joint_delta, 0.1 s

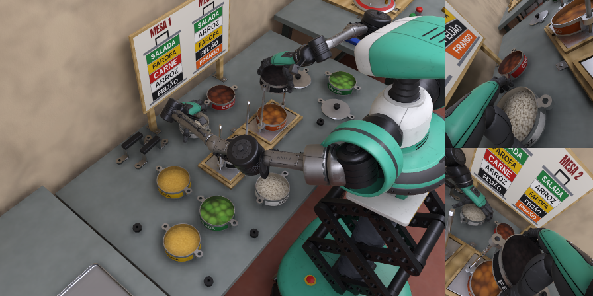R joints 91 36 -73 127 -132 99 -100, 461 -35 219, 10 1 -99, 99 1 10, 96, tips 16 -10 123, 21 112 120, 4 109 125, -13 107 121, -28 105 102. L joints 76 22 -61 35 103 -69 -76, 662 160 22, 2 -9 -100, -26 96 -9, 96, tips 15 31 112, 21 -124 112, 4 -125 113, -12 -125 110, -29 -121 89. Torso joints 217. Base. Camera -116 944 1201, 41 -50 -76, -77 -64 0

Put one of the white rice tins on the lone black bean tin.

R488505486505481490506496t496509501i499492503m502488501r501493502l500500500 Lt500497503i500503503m500504504r500504503l501505504 B500500500
